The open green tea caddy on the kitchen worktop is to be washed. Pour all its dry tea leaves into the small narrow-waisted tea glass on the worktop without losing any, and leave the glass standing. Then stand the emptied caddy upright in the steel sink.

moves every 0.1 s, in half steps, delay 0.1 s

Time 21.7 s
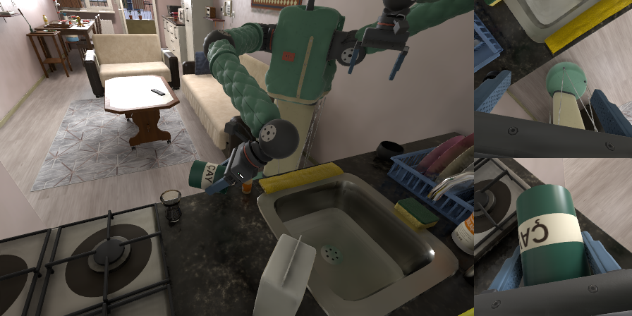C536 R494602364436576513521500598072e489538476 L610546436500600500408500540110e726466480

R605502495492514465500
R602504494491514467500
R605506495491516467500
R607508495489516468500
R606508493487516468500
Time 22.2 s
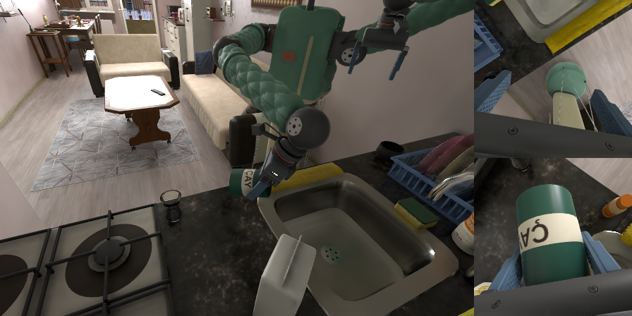C536 R520604362462591514533500595072e496541474 L610546436500600500408500540110e726466480

R606510493487516468500
R608514492484516467500
R606516493485514469500
R606518491483514469500
R604522492483516469500e539552497
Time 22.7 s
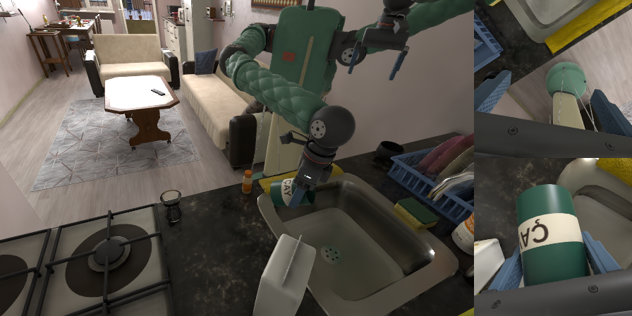C536 R549608358491599505546500589072e501548473 L610546436500600500408500540110e726465480

R599524491481516470500
R597530489481514468500
R593528490479512471500
R587532490477512471500
R585536491477512471500
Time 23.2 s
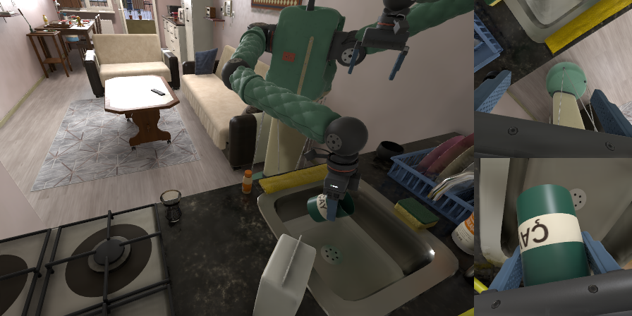C536 R576615355518598488558500582072e504560473 L610546436500600500408500540110e726466480

R576540491477512471500
R574542492475510472500
R568548491475508472500
R564554490475508472500
R560566493474506474500
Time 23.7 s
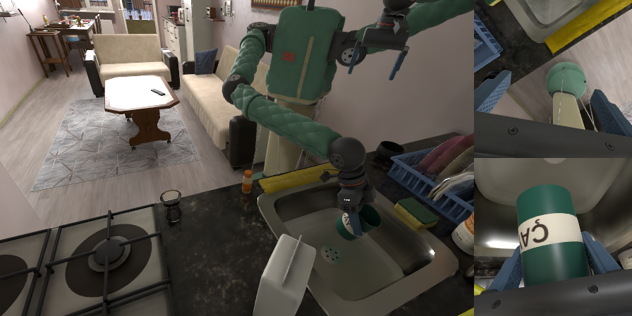C536 R599629351542583463566499575072e505580477 L610546436500600500408500540110e726466480

R557576494475504476500
R549590497479502479500
R535592498486502485500
R523590500490502493500
R513584503495500495500
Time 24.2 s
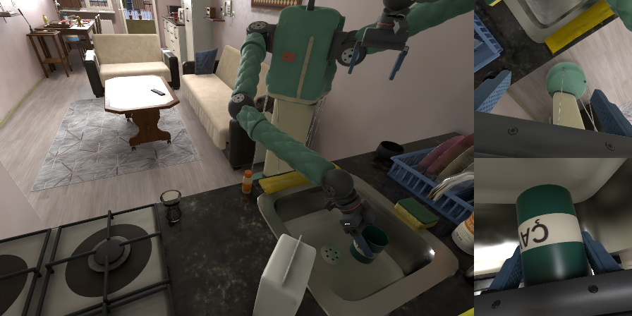C536 R612649348555567450568499573072e512596482 L610546436500600500408500540110e726465480

R505564505
R500550506498500501500
R500532506
R499522504
R499506504
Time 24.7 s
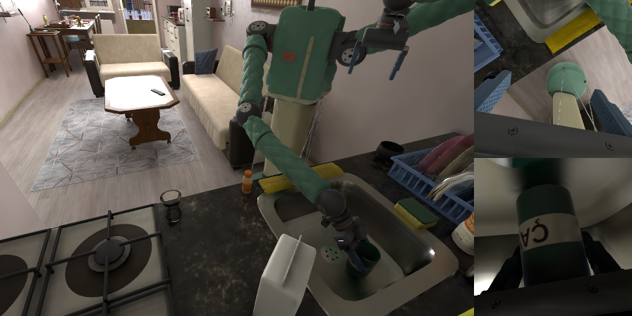C536 R614667348556564448568500573072e520605485 L610546436500600500408500540110e726465480

hold
hold
R497494503
R497498503
R499504504
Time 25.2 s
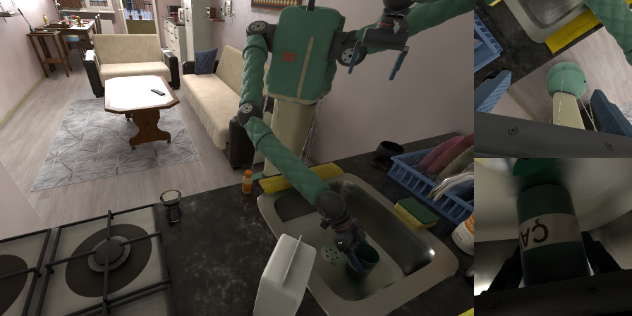C536 R614668348556565448568500573072e521606485 L610546436500600500408500540110e726465480

R499506504
R499504504
R500504506
R500506506
R497494505
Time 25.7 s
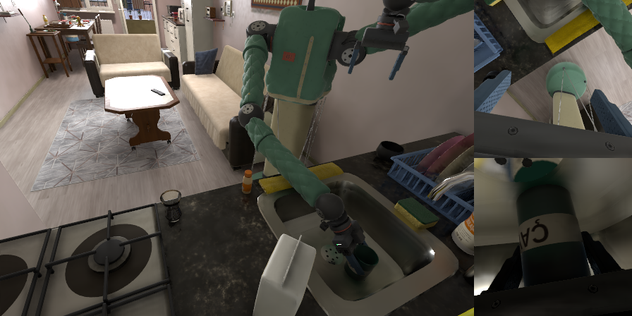C536 R614670348556564448568500573072e522606485 L610546436500600500408500540110e726465480

hold
hold
hold
hold
hold
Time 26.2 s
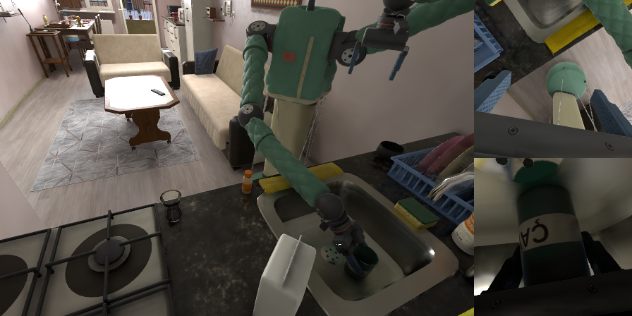C536 R614670348556564448568500573072e522606485 L610546436500600500408500540110e726465480

R500494506500500500527
hold
R499494504
hold
R497488505
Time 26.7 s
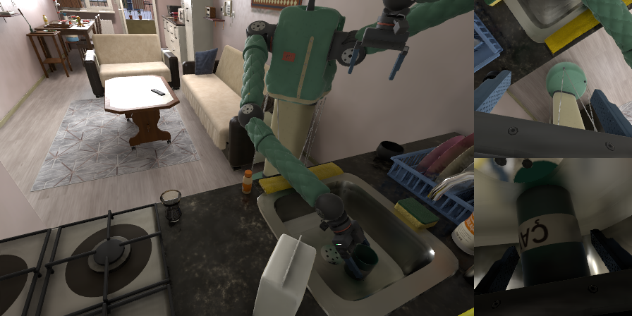C536 R614670348556565448568500573099e522607485 L610546436500600500408500540110e726465480

R494480508
R489462513
R482442518
R481422520
R483410519
